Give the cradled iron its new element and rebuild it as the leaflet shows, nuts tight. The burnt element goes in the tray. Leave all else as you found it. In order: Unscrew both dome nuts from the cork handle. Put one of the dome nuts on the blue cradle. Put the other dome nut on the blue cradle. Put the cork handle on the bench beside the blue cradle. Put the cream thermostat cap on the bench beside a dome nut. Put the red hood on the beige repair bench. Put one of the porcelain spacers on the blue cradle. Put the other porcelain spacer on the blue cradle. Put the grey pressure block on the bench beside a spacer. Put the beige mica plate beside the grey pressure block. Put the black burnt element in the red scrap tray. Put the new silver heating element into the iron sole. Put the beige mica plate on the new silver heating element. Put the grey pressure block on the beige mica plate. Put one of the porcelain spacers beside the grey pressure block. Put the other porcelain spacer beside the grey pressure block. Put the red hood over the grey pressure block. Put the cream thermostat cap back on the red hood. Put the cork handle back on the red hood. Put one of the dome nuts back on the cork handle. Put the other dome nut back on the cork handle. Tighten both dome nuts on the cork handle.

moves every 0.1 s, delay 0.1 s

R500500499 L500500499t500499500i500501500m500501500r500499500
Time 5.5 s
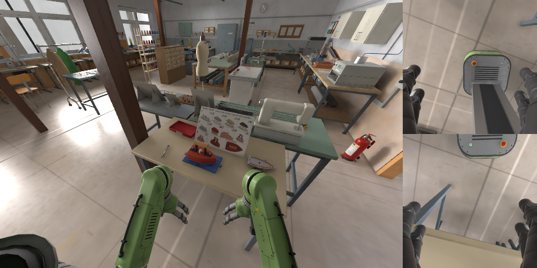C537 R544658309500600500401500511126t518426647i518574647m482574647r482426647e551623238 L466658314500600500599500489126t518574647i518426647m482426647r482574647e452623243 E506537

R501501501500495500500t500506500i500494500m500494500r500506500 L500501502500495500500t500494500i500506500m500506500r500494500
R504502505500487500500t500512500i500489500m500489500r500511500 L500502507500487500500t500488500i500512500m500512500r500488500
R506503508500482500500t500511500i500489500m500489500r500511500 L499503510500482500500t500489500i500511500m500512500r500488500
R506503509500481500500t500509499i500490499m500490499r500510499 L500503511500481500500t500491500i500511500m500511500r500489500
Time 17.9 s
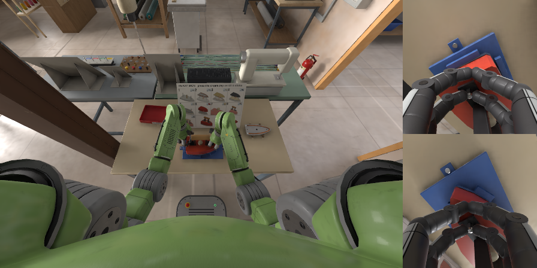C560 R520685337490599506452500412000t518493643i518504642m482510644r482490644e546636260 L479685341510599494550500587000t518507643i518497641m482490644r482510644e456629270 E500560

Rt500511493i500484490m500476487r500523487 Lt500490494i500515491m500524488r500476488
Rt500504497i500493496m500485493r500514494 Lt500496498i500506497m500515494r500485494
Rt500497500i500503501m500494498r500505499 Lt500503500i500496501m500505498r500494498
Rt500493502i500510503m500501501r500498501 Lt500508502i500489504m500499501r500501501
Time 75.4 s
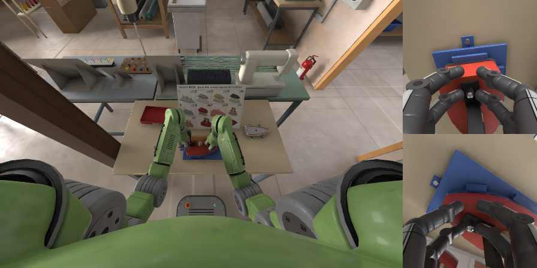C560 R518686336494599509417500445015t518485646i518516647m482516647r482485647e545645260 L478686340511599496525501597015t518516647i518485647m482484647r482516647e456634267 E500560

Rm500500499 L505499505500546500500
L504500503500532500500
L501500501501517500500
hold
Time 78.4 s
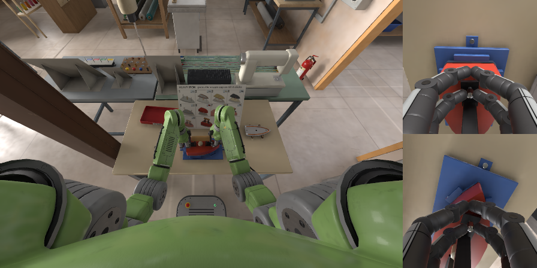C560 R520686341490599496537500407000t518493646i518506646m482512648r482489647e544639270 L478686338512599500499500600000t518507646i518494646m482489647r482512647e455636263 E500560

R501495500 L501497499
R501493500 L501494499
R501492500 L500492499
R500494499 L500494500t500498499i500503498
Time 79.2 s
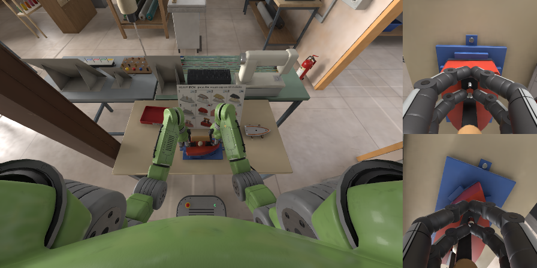C560 R520683341490599496536500407000t518493646i518506646m482507646r482493645e544638271 L478683338512599500500500600000t518507646i518494646m482489647r482512647e455635264 E500560

Rt500499500i500500499m500500499r500499500
Rt500494500i500506500m500506500r500494501 Li500504498
Rt500491501i500511501m500510501r500491501
R500499499i500510501r500492501
Li500504499
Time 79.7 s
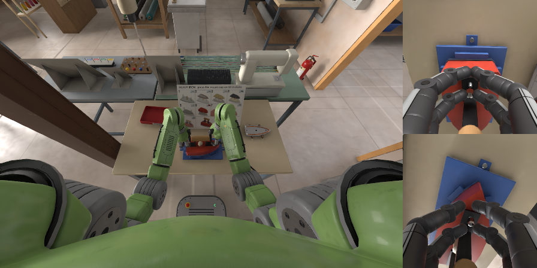C560 R520683341490599496536500407011t518486646i518512647m482513646r482487646e544638271 L478683338512599500500500600000t518507646i518494646m482489647r482512647e455635264 E500560

hold
hold
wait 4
R500500499500501500500
R500500498500507500500
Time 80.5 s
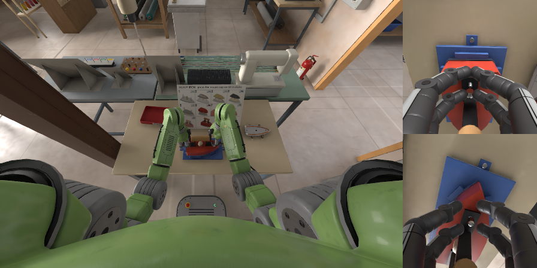C560 R520683341490599496536500407017t518483647i518517647m482516647r482483647e544638271 L478683338512599500500500600000t518507646i518494646m482489647r482512647e455635264 E500560

R500501496500514500500
R500501495500518500500
R500501496500519500500
R500502496500518500500
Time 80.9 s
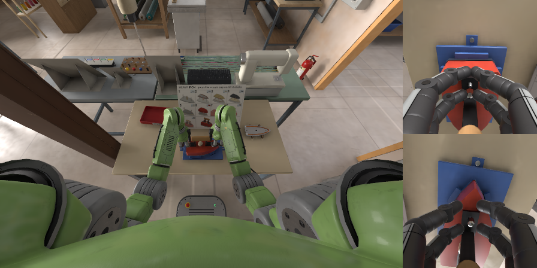C560 R520684340489599498516500401017t518483647i518517647m482516647r482483647e544639269 L478683338512599500500500600000t518507646i518494646m482489647r482512647e455635264 E500560

R500502496500518500500
R500501496500518500500
R500501496500518500500
R499502495500518500500
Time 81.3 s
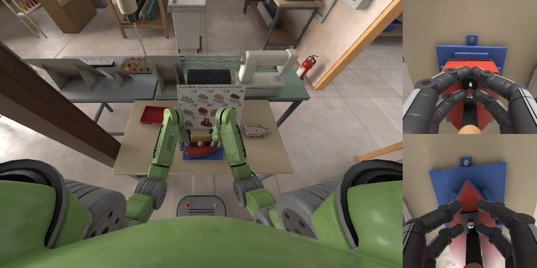C560 R520684339489599501489500401017t518483647i518517647m482516647r482483647e545641266 L478683338512599500500500600000t518507646i518494646m482489647r482512647e455635264 E500560

R499502495500518500500
R500501496500518500500
R500501496500518500500
R499501496500518500500
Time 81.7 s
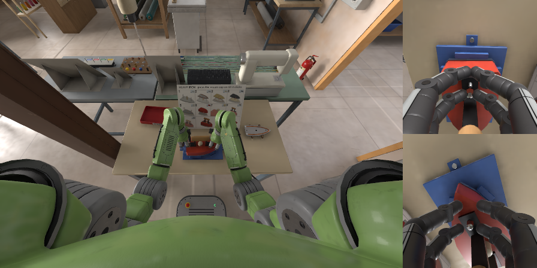C560 R520685338490599504463500407017t518483647i518517647m482516647r482483647e545643263 L478683338512599500500500600000t518507646i518494646m482489647r482512647e455635264 E500560

R499502496500518500500
R499501497501518500500
R498501497501518500500
R498501496500518500500
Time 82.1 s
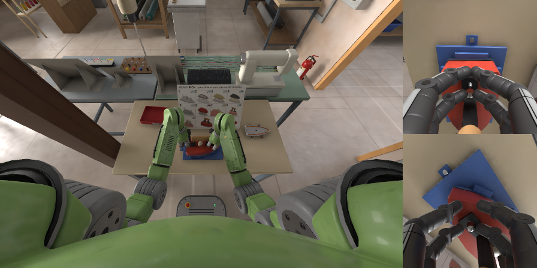C560 R520686337491599507439500421017t518483647i518517647m482516647r482483647e546644261 L478683338512599500500500600000t518507646i518494646m482489647r482512647e455635264 E500560

R498500497500518500500
R498501497500518500500
R498501497500517500500
R498500498500510500500
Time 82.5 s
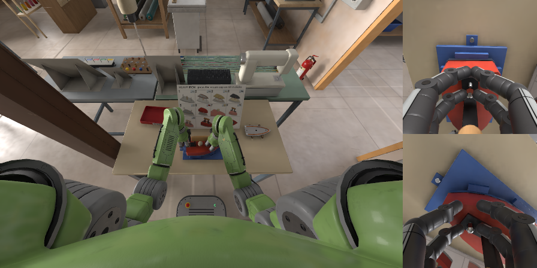C560 R519687336493599509420500440017t518483647i518517647m482516647r482483647e546645259 L478683338512599500500500600000t518507646i518494646m482489647r482512647e455635264 E500560

R499499499500504500500
R500499499m500501500
hold
hold
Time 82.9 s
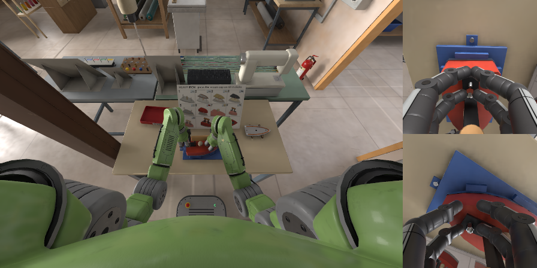C560 R519687336494599510416500445017t518483647i518517647m482517647r482483647e545645259 L478683338512599500500500600000t518507646i518494646m482489647r482512647e455635264 E500560

hold
R502499501500483500500t500501500i500499500m500499500r500501500
R504498503500467500500m500498500
R505499505500461500500
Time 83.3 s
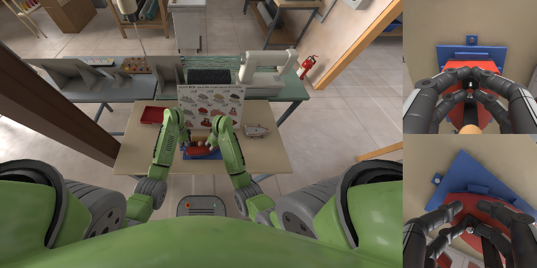C560 R519687336493599508427500432016t518484647i518516647m482517647r482484647e546645259 L478683338512599500500500600000t518507646i518494646m482489647r482512647e455635264 E500560

R504500505500463500500t500504500i500497500m500497500r500503500
R502500503500476500500t500506500i500494500m500495500r500505500
R501499500500491500500t500506500m500495500r500505500
Rt500506500i500494500m500495500r500505500
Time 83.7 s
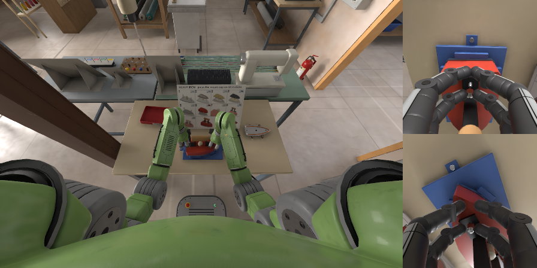C560 R520687338490599504461500408008t518489647i518513647m482513647r482487647e545643263 L478683338512599500500500600000t518507646i518494646m482489647r482512647e455635264 E500560

Rt500506500i500494500m500500499r500505500 Li500503498
Ri500494500r500501500
R500500499500497500500t500504498i500494497m500492497r500507497
R501500502500477500500t500513492i500480489m500477490r500522489 Li500504499
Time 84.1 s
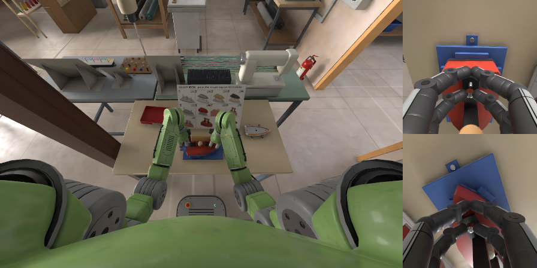C560 R520687338490599504462500407000t518494647i518507648m482513646r482489648e545643263 L478683338512599500500500600000t518507646i518494646m482489647r482512647e455635264 E500560

R501500506500457500500t500508495i500488493m500485494r500514493
R500499508500447500500t500502499i500497499m500494499r500506498
R499499509500444500500t500501500i500498499
R497499508501444501500t500501499m500494498
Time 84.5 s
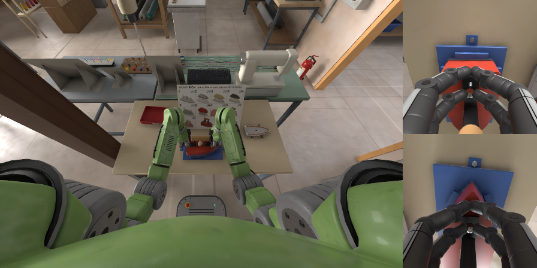C560 R520687341489599497523499403000t518494646i518507646m482511647r482489647e545640268 L478683338511599500500500600000t518507646i518494646m482489647r482512647e455635264 E500560

R495499507501446501500
R495500504501459500500
R497499502500472500500m500494498
R498499500500486500500t500499499i500500499m500496498r500504498
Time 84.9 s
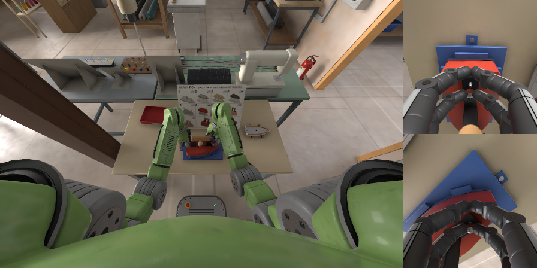C560 R519687343493599491580500439000t518494646i518507646m482511647r482489647e542636274 L478683338512599500500500600000t518507646i518494646m482489647r482512647e455635264 E500560

Rt500494500i500506500m500501499r500499499
R501499499t500491501i500509501m500504500r500496500
R501498499501505500500i500508501m500504500r500496500
R503498496501526500500r500496499
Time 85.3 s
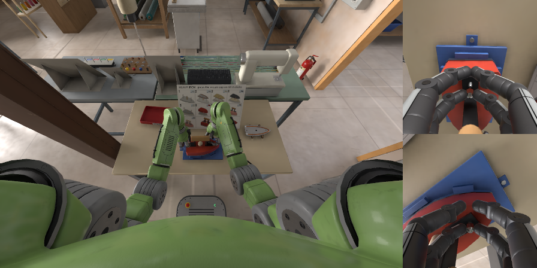C560 R519686343494599490584500445010t518486646i518513646m482513647r482487647e542635275 L478683338512599500500500600000t518507646i518494646m482489647r482512647e455635264 E500560

R506500493500548500500t500499500r500498500 Li500503498
R506500491500558500500
R504500489500559500500
R501499489500560500500
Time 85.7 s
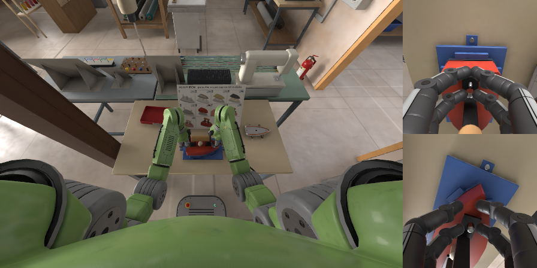C560 R520686341489599497530501405015t518485647i518516647m482516647r482484647e544639270 L478683338512599500500500600000t518507646i518494646m482489647r482512647e455635264 E500560

R499500489499560500500r500501500 Li500504499
R497500490499561500500
R495500490500559500500
R495500493500547500500
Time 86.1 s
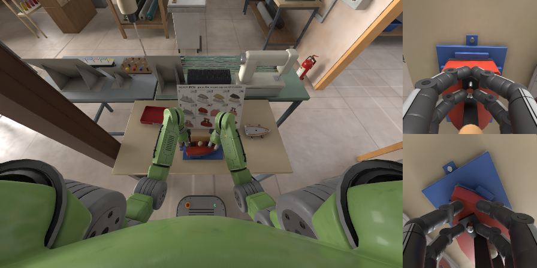C560 R520686337491599506445500417015t518485647i518516647m482516647r482484647e545643262 L478683338512599500500500600000t518507646i518494646m482489647r482512647e455635264 E500560

R496501495500532500500
R498500498500516500500
hold
hold
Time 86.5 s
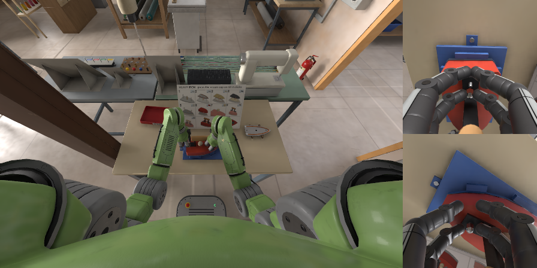C560 R519687336494599510417501445015t518485647i518516647m482516647r482485647e545645259 L478683338512599500500500600000t518507646i518494646m482489647r482512647e455635264 E500560

hold
R500500499
Rt500503500i500497500m500497500r500504500
Rt500505500i500495500m500495500r500506500
R500500499500501500500t500505500i500495500m500495500r500506500
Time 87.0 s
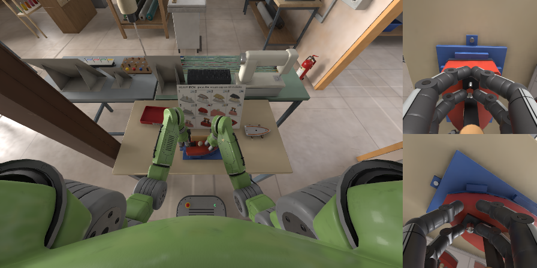C560 R519687336494599510417500444014t518485647i518515647m482515647r482485647e545645259 L478683338512599500500500600000t518507646i518494646m482489647r482512647e455635264 E500560

Rt500505500i500494500m500494500r500506500
Rt500505500i500494500m500499500r500501499
Rt500505500i500494500 Li500503498
R500500500500496500500t500501499i500498499m500495498r500505498
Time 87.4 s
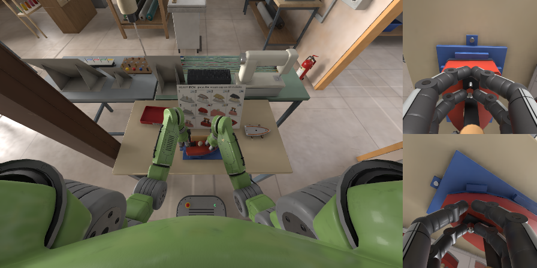C560 R519687336494599510416500445001t518492647i518509647m482512648r482489648e545645259 L478683338512599500500500600000t518507646i518494646m482489647r482512647e455635264 E500560

R503500502500477500500t500503497i500494496m500490496r500511496
R505500505500456500500t500507495i500488493m500484493r500517493
R505499507500446500500t500510495i500485492m500481491r500520491 Li500504499
R504499507500447500500t500503499i500495498m500491496r500510496
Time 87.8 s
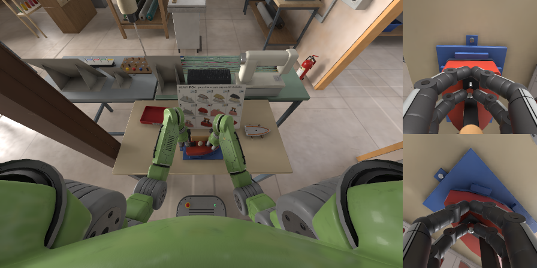C560 R520687337491599507439500421000t518494645i518506645m482511647r482490647e546644261 L478683338512599500500500600000t518507646i518494646m482489647r482512647e455635264 E500560

R502499506500458500500t500501500i500498499m500493498r500507498
R501499503500471500500t500501500m500493498
R500498501501485500500t500501500i500498499
R500498499
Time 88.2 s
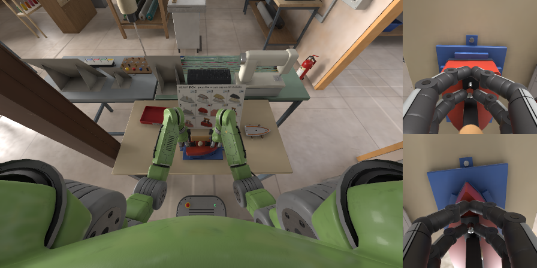C560 R521687339489599500497500400000t518493646i518506646m482512647r482490647e545641266 L478683338512599500500500600000t518507646i518494646m482489647r482512647e455635264 E500560

R500497499
R500497499
R500497499t500502499i500497499r500508497
R500497499
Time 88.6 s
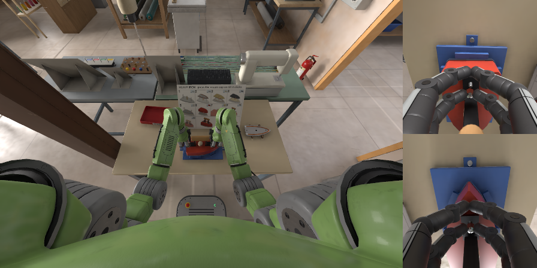C560 R521686340489599500501500400000t518493646i518506646m482512647r482490647e545641266 L478683338512599500500500600000t518507646i518494646m482489647r482512647e455635264 E500560

R500494499
R500492499
R500494499
hold
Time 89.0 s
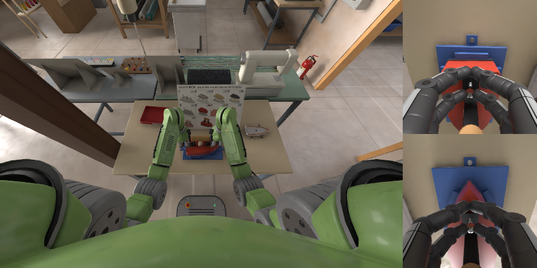C560 R520684340488599500501500400000t518493646i518506646m482512647r482490647e545640266 L478683338512599500500500600000t518507646i518494646m482489647r482512647e455635264 E500560

hold
R520499497 L482501495500500501500
R540500494500500499500 L464505489
R544505486500500496500 L464512478500500503500i500503498
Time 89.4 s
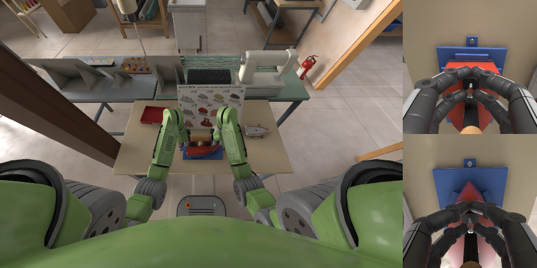C560 R524683339489599500501500400000t518493646i518506646m482512647r482490647e546640266 L475683337511599500500500600000t518507646i518494646m482489647r482512647e454635263 E500560

R540512479499500494500 L473519469500500505500
R535522478499500494500 L478525465500500506500
R530531481500500494500 L480527465500499505500
R525537484500500495500 L482530468500500505500i500504499
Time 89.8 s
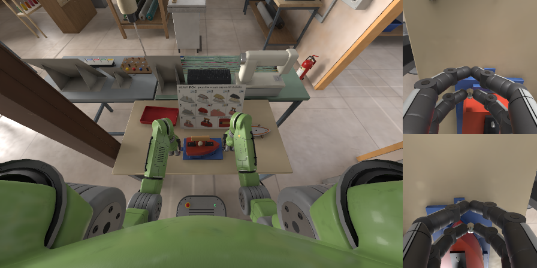C560 R541689333495600499501500400000t518493646i518506646m482512647r482490647e549642258 L462691327506600500499500600000t518507646i518494646m482489647r482512647e451638250 E500560

R520538487500500496500 L485531473500500504500
R511530492 L490525483500500503500
R504518497 L497517493
R501508499 L500508499
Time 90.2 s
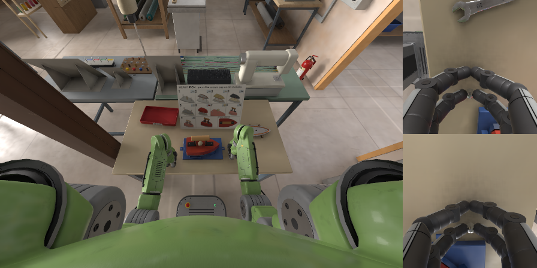C560 R550704328500600499501499400000t518493646i518506646m482512647r482490647e550645251 L456703316500600500499500600000t518507646i518494646m482489647r482512647e451640239 E500560

R500503499 L500503500r500493497
Rt500498500i500501499m500497498r500503498 Lt500501500i500499499m500502498r500497498
Rt500491501i500508501m500503499r500495499 Lt500508500i500491500m500496499r500504499
Rt500487501i500513501m500508500r500490500 Lt500512501i500486501m500491500r500509500
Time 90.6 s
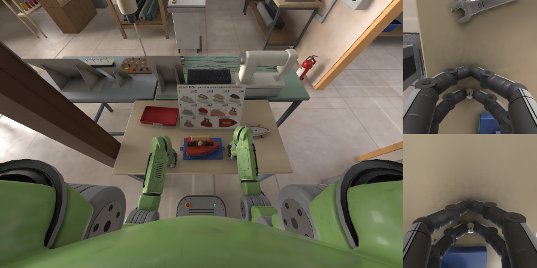C560 R550705328500600500501500400000t518493646i518507646m482512647r482490647e550645251 L455705316500600500499500600000t518508646i518494646m482489647r482511647e451641239 E500560

Ri500512501m500509500r500490500 Lt500511500i500487501m500491500r500509500
Rt500491501i500509501m500509501r500490501
Rt500494500i500506500m500507500r500492500 Lt500503500i500495500
Ri500505500 Lt500501500m500499500r500501500
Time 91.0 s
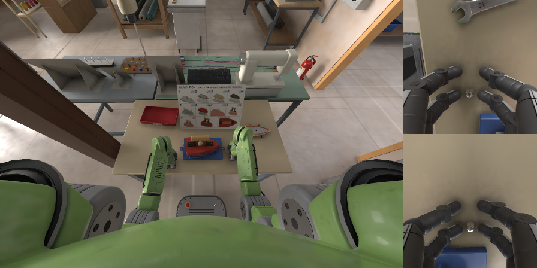C560 R550706328500600500501500400021t518481646i518518646m482519646r482481646e550645251 L455706316500600500499500600022t518520646i518481646m482480646r482520646e451641239 E500560

Rt500497500 Li500497500
Ri500501500m500501500r500498500
Rt500505499i500492498m500492498r500507498 Li500499500
Rt500510497i500485496m500486496r500514496 Li500501500
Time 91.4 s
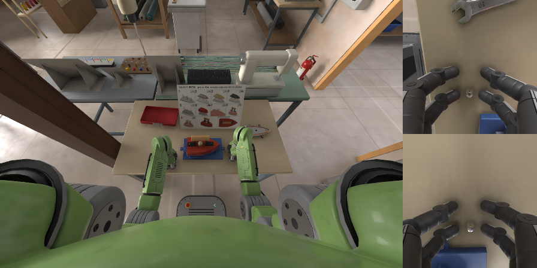C560 R550706328500600500501500400028t518478646i518521646m482522646r482477646e550645251 L455706316500600500499500600027t518521646i518478646m482479646r482520646e451641239 E500560

Rt500512497i500484495m500484495r500517495
Rt500509497i500488496m500488496
R500496500t500493503i500511504m500510504r500491504 L500497499
R500492500m500512505r500488505 L500492499
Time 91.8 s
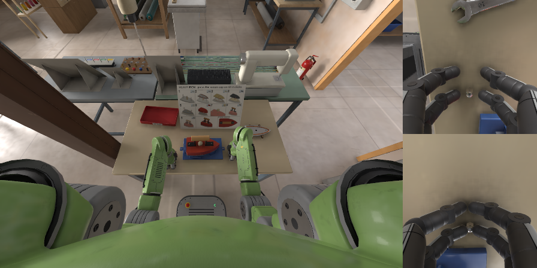C560 R550706327500600499501499400000t518489643i518505641m482511643r482489643e550645251 L455705316500600500499500600026t518521646i518479646m482479646r482520646e451641239 E500560

R500486499m500513504r500488504 L500486499
R497481499t500496501i500506501m500505501r500495501 L499483499t500503500i500496500m500496500r500504500
R488473501t500493500i500509500m500506499r500494499 L496489499t500505500i500495500m500495500r500506500
R477466504t500492500i500509500m500506499r500493499 L493496499
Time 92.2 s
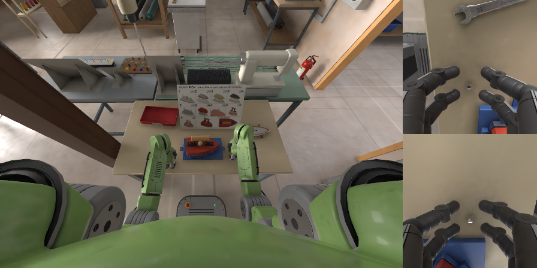C560 R549699328500600500501500400025t518479647i518520647m482523647r482477647e550645251 L455700316500600500499500600029t518522646i518478646m482478646r482522646e451640238 E500560

R471462506r500494500 L494499499
R470462506t500497500
R470462506 Lm500499500
R471462506
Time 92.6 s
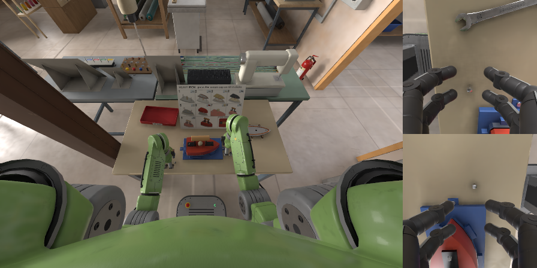C560 R537683330500600500501500400041t518472647i518528647m482528646r482471647e549641256 L453700315500600500499500600035t518526646i518474646m482475646r482526646e451639238 E500560

R471463506
R471464506
R468467507
R464472508
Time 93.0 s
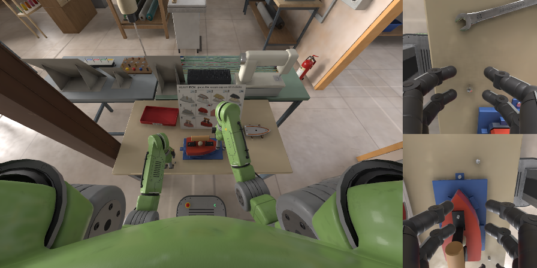C560 R524668333500600500501500400041t518471647i518529647m482529646r482471647e545633263 L453700315500600500499500600035t518526646i518474646m482474646r482526646e451639238 E500560

R459484509500499500500
R456495509
R458500508
R464500507
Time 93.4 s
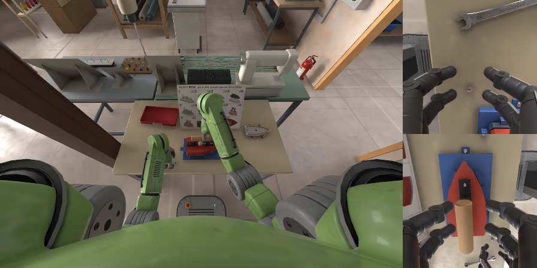C560 R507662338501600499501499400041t518471647i518529647m482529646r482471647e538627272 L453700316500600500499500600035t518526646i518474646m482474646r482526646e451639238 E500560

R479500503
R493500500
hold
hold
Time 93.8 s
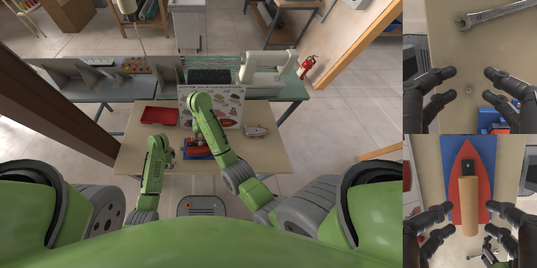C560 R499663339501600499501499400041t518471647i518529647m482529646r482471647e533627276 L454700315500600500499500600035t518526646i518474646m482474646r482526646e451639238 E500560

hold
hold
R501500500
hold
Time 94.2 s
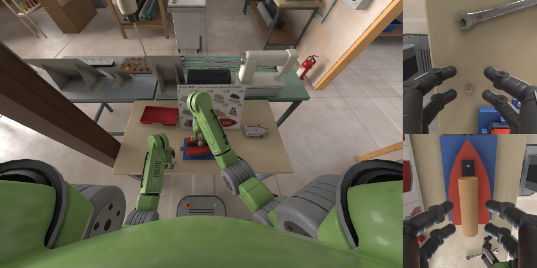C560 R499662339501600500501500400041t518471647i518529647m482529646r482471647e533627276 L453700315500600500499500600035t518526646i518474646m482474646r482526646e451639238 E500560

hold
R501500499
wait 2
R500512499
R500523498501499501500e503512495
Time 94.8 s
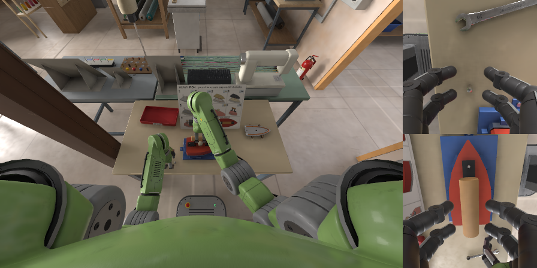C560 R499663340500600500501500400041t518471647i518529647m482529646r482471647e533627276 L453700315500600500499500600035t518526646i518474646m482474646r482526646e451639238 E500560

R500521499e503508494
R501513499
R501506498
hold
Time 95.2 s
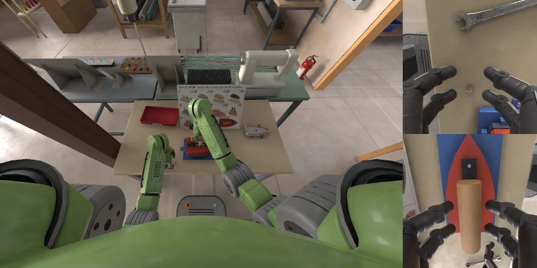C560 R499671339500600500502500400041t518471647i518529647m482529646r482471647e534631274 L453700315500600500499500600035t518526646i518474646m482474646r482526646e451639238 E500560

hold
Rt500503500i500497500m500498500r500503500
Rt500505500i500495500m500495500r500505500
Rt500505500i500495500r500505500
Rt500505500i500495500m500495500r500505500
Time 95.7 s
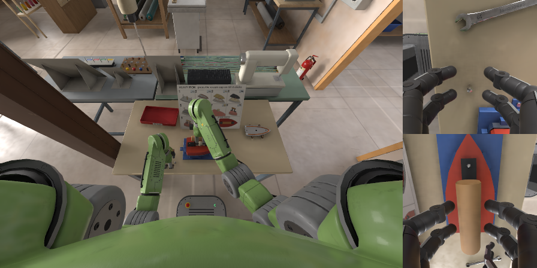C560 R499671339500600501502501400036t518474647i518526647m482527646r482473647e535632274 L453700315500600500499500600035t518526646i518474646m482474646r482526646e451639238 E500560

Rt500505500i500495500m500495500r500505500
Rt500501500i500499500m500499500r500501500
Rt500508497i500488496m500488496r500512496
Rt500517493i500476490m500476490r500524490
Rt500522491i500470486m500471487r500530486
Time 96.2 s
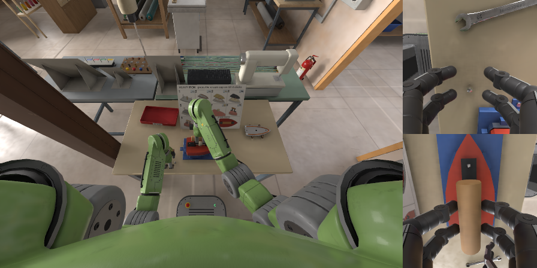C560 R499671339500600501502501400026t518479646i518521646m482521646r482479646e535632274 L453700315500600500499500600035t518526646i518474646m482474646r482526646e451639238 E500560

R500496499t500520491i500472487m500473488r500528487
R500492499t500519492i500473488m500474489r500527488
R501483499t500517493i500475489m500475490r500525489
R501477500m500476490r500524489
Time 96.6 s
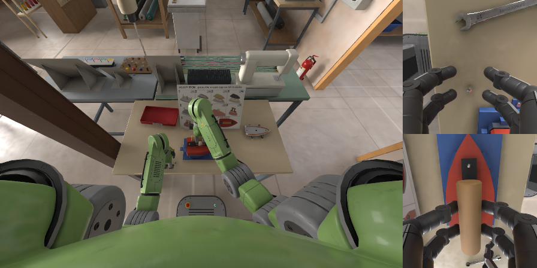C560 R499670339500600500502500400023t518481646i518520646m482520645r482481646e534631274 L453700315500600500499500600035t518526646i518474646m482474646r482526646e451639238 E500560

R500482500t500516493i500476490m500477490r500523490e499484502 Le500501501
hold
Rt500516494m500477491
hold
